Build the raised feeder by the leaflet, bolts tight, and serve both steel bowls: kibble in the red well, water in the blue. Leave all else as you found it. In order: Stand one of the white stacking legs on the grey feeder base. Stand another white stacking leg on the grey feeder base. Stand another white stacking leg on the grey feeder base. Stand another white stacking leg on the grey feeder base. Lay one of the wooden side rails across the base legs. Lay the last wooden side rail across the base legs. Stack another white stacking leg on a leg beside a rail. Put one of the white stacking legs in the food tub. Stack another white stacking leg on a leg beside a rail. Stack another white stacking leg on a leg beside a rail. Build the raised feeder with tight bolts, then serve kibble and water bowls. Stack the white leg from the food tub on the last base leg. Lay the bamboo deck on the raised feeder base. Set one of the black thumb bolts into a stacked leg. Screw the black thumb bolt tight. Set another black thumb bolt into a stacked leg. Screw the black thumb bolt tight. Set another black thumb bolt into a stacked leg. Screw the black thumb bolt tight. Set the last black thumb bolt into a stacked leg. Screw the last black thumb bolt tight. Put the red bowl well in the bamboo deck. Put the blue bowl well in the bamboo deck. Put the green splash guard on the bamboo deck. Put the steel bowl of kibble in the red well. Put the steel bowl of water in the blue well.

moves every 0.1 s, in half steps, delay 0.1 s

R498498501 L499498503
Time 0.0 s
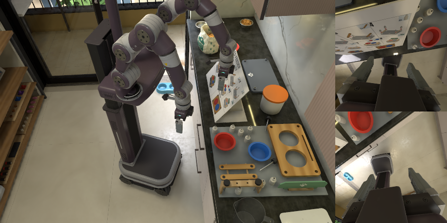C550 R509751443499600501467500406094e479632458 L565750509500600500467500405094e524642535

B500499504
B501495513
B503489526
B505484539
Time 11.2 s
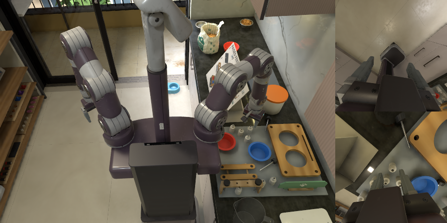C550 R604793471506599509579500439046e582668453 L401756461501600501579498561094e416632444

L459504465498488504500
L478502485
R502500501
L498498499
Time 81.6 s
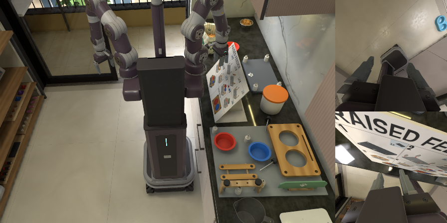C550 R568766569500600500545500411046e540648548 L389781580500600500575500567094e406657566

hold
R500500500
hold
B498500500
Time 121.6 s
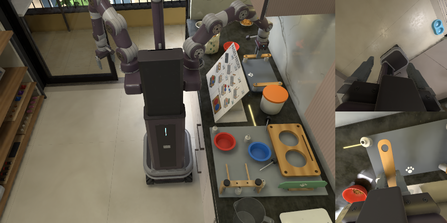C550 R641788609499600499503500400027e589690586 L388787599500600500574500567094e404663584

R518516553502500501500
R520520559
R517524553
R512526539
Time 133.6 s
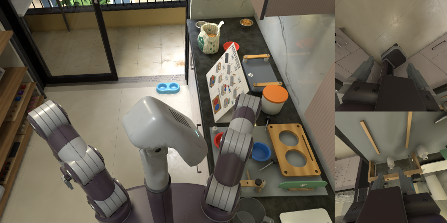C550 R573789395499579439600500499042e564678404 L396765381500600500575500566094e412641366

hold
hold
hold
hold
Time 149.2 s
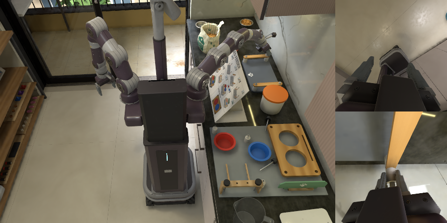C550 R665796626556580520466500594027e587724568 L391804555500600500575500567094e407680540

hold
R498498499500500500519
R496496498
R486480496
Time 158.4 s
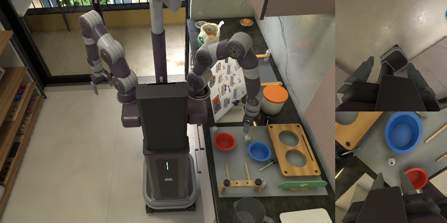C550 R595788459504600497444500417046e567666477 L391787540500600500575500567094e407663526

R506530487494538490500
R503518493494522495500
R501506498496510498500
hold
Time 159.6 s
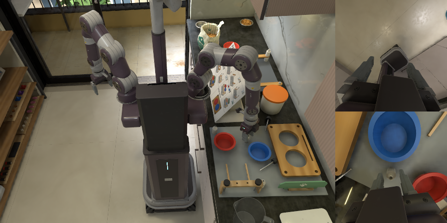C550 R598804456507599492425500434046e575680473 L391787540500600500575500567094e407663526

R500520500
hold
R500498500
R500498500500500500460
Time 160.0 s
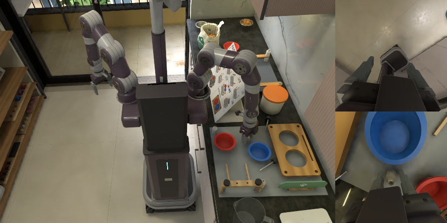C550 R598808456508599491426500433046e575685473 L391787540500600500575500567094e407663526

R500498500500500500460
R500498500500500500466
hold
hold
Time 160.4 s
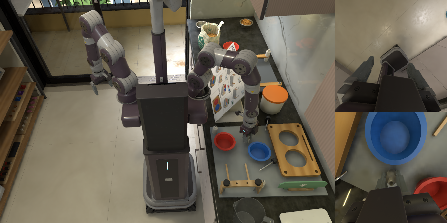C550 R598808456508599491426500433027e575685472 L391787540500600500575500567094e407663526

hold
R499478502
R500456500
R505432498501500498500
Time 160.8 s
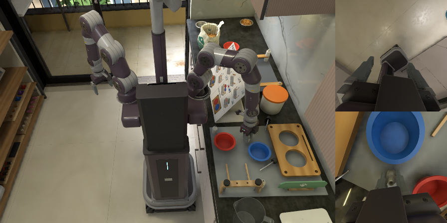C550 R598805456508599491426500433027e575683473 L391787540500600500575500567094e407663526

R516424499503498499500
R550448493504494500500
R587480486504490500500
R606496482503490499500
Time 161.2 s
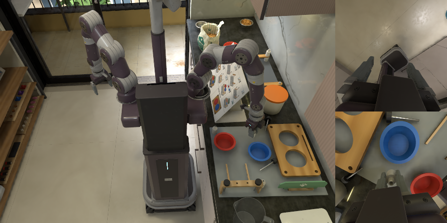C550 R606793454509599493428502431027e574672474 L391787540500600500575500567094e407663526

R609498481498490499500
R604498481496492500500
R597498482496494500500
R576498485498496499500
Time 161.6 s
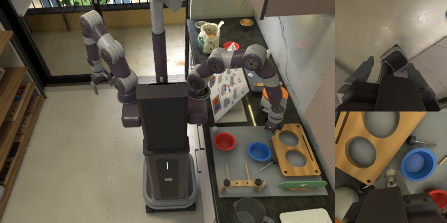C550 R628793451508599493432500426027e584679473 L391787540500600500575500567094e407663526

R547498489498496499500
R522496495
hold
R499498502
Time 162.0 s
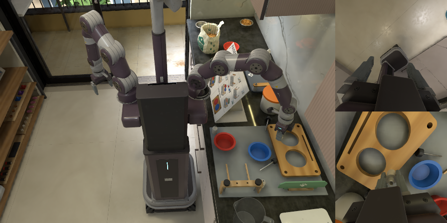C550 R637793449508599492434499425027e590684473 L391787540500600500575500567094e407663526

hold
hold
hold
B504500500
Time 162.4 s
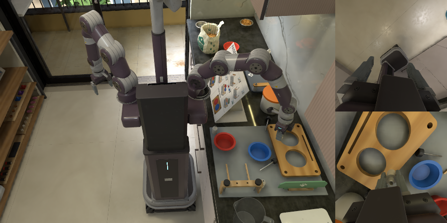C550 R637793449508599492434499425027e590684473 L391787540500600500575500567094e407663526

B516500500
B532500500
R499496511498500499500 B545500500
B552500500
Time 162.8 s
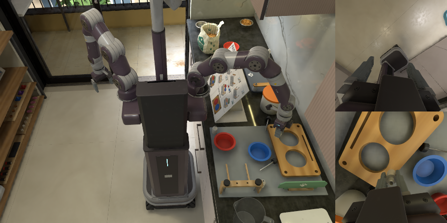C550 R637793457508599493434500425027e590684480 L391786548500600501574500567094e407663533

B551500500
B544500500
B529500500
B512500500
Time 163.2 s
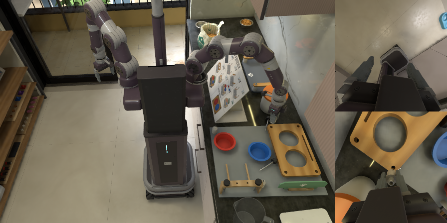C550 R636793479508599491434499425027e589684500 L390787570500600500575501567094e406663553

hold
hold
hold
hold
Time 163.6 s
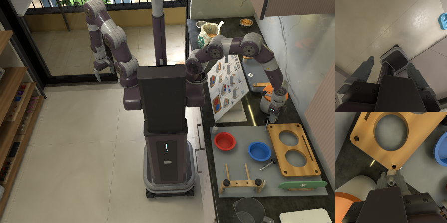C550 R636793478508599492434500425027e589684503 L390786570500600501574500567094e406663556

hold
hold
hold
R501498498
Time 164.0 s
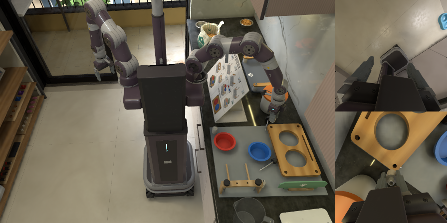C550 R636793479508599492434500425027e589684503 L390787571500600500575500567094e406663556

R511498496500494500500
R524496496500484500500
R540494490500474500500
R553492486498468499500
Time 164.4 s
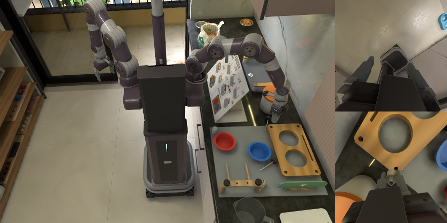C550 R640793478509599493440500420027e590685503 L390787570500600500575500567094e406663556

R560492486498464499500
R562490490499462497500
R560490500501462498500
R556490513500460500500
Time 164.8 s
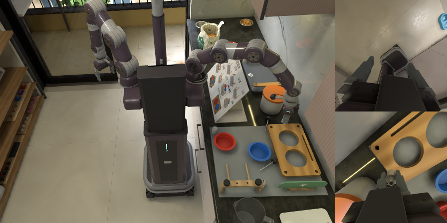C550 R653791476510599495463500407027e595692501 L390787570500600500575500567094e406663556

R558486541498466499500
R560484569499472497500
R554484588501476498500
R545484597501476498500
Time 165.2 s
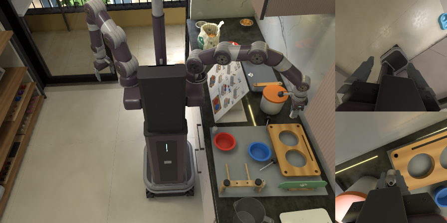C550 R665789486511599498486499401027e600698505 L390787570500600500575500567094e406663556

R537484600500476500500
R529486602500478500500
R516492605501482498500
R506494607501486498500
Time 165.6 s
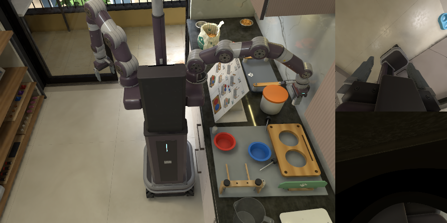C550 R672787507511599499503499400027e604699516 L390787570500600500575500567094e406663556

R498494607502488501500
R491496607502490501500
R488494605502500501500
R484490603502514501500
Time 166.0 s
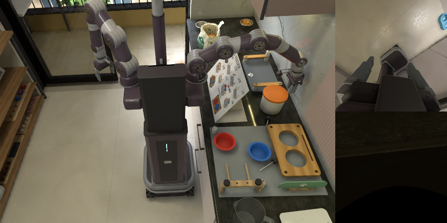C550 R672786530511599500511499401027e604697528 L390787571499600500575500567094e406663556

R480486601502526501500
R479484594500530500500
R483486574502526501500
R488488549502518501500
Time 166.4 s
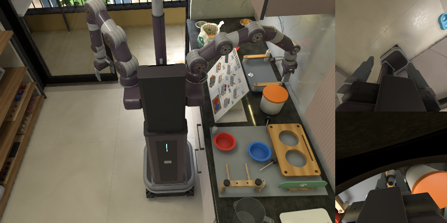C550 R668784550511599498493499400027e602694540 L390787571499600500575500567094e406663556

R493492523502510501500
hold
hold
hold
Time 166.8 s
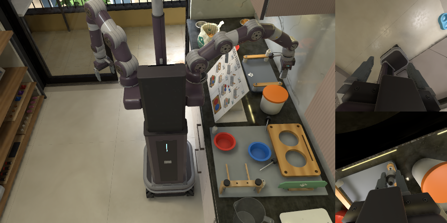C550 R667783555510599498486500401027e601693544 L390787571500600500575500567094e406663556

R500512500501500498500
R501526503
R501536503503500499500
R501536503
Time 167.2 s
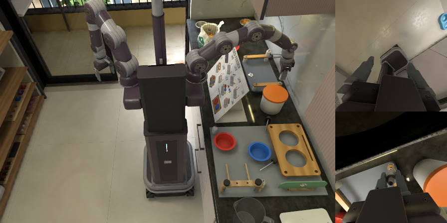C550 R667787555511599499486500401027e601695544 L390787571500600500575500567094e406663556

R500530500
R498520499
R496518498
R497516501
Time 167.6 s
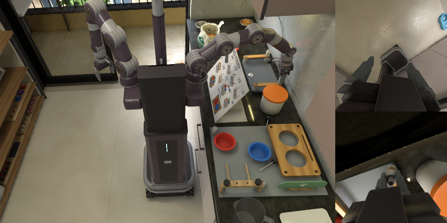C550 R667793555511599499486501401027e603699544 L390787571500600500575500567094e406663556

R498510499
R498502499
hold
hold
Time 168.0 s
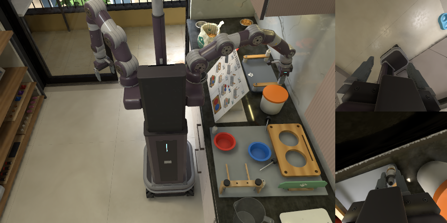C550 R667795555511599499486501401027e604700544 L390787571500600500575500567094e406663556

hold
R498498499500500500519
R498494499
R496476498
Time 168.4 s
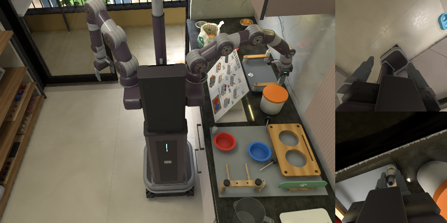C550 R667795555511599499486501401027e604700544 L390787571500600500575500567094e406663556

R495452497
R492430489
R491422476
R499438442500492500500
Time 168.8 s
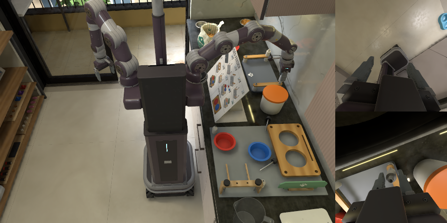C550 R667785554511599500486501401046e601694543 L390787571500600500575500567094e406663556

R508464409500482500500
R513480389499478502500
R511486388499482502500
R504492402500496500500
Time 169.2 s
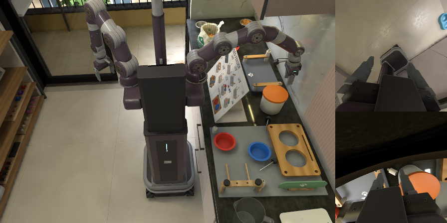C550 R669777535511599501498501400046e600689534 L390787571500600500575500567094e406663556

R499494418498510499500
R492496432498524499500
R491498440498534499500
R490500442500540500500
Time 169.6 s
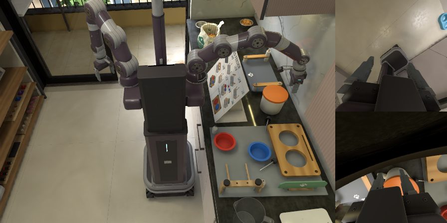C550 R669777519511599500488502401046e600690524 L390787570500600500575500567094e406663556

R487500443500540500500
R486500442500540500500
R486500440500540500500
R486500440499538502500
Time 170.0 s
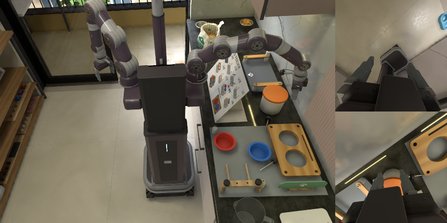C550 R667777506511599497460502408046e599690519 L390787570500600500575500567094e406663556

R485500442499538502500
R486502447500538500500
R485500448498538499500
R479498455498532499500
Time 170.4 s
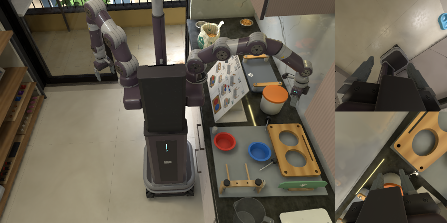C550 R664778494509599495436501423046e599691513 L390787570500600500575500567094e406663556

R476494462500520500500
R466492468502496501500
R457490473501476503500
R454486480500464504500
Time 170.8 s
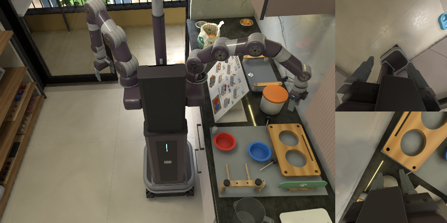C550 R659777486508600495431502428046e596689509 L390787570499600500575500567094e406663556

R452484488502462505500
R448484497502460505500
R447484504502460505500
R447484513500460504500
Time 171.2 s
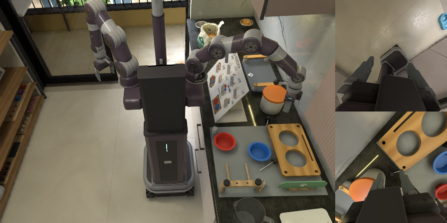C550 R649774484506600498454501411046e590682507 L390787570499600500575500567094e406663556

R446486521501462503500
R444486533501464503500
R444488544501464503500
R443488550499462502500
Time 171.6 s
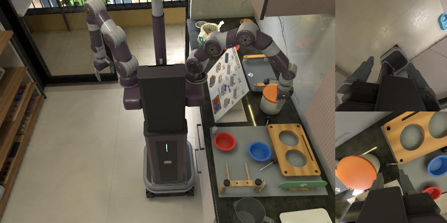C550 R638772488505600500480501402046e583674509 L390787570499600500575500567094e406663556

R442488552499460502500
R442488552500460504500
R445488549501462503500
R460492538501470503500
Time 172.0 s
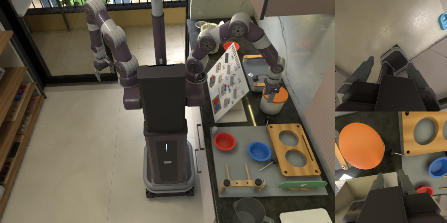C550 R626769499504600500508500400046e575667515 L390787570499600500575500567094e406663556

R473494525501482503500
R487496514501492503500
R497498505500496500500
hold
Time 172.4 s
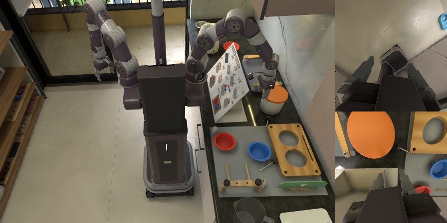C550 R621768503504600501520500402046e570663518 L390787571500600500575500567094e406663556

hold
hold
hold
R499500502
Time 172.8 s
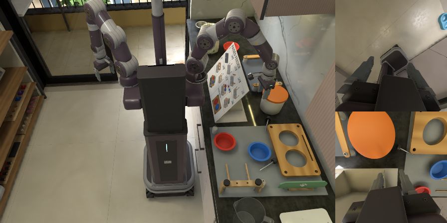C550 R621769503504600501521500402046e570663518 L390787570500600500575500567094e406663556

hold
hold
hold
B498500500
